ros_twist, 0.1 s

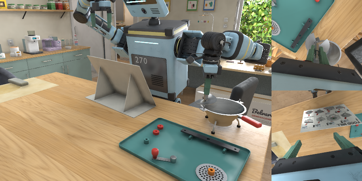R 333 -152 442, 0 0 -100, 0 100 0, 110. L 324 458 192, 0 0 -100, -92 -40 0, 16. Base. Camera 1164 715 498, -75 -57 -35, -60 80 0

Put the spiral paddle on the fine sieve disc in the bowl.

right_twist: {linear: {x: 0.000, y: 0.000, z: 0.000}, angular: {x: 0.00, y: 0.00, z: 0.00}}
right_gripper: {position: 0.110}
left_twist: {linear: {x: -0.203, y: 0.117, z: -0.014}, angular: {x: 0.04, y: -0.02, z: 0.37}}
left_gripper: {position: 0.000}
cmd_vel: {linear: {x: 0.000, y: 0.000}, angular: {z: 0.00}}
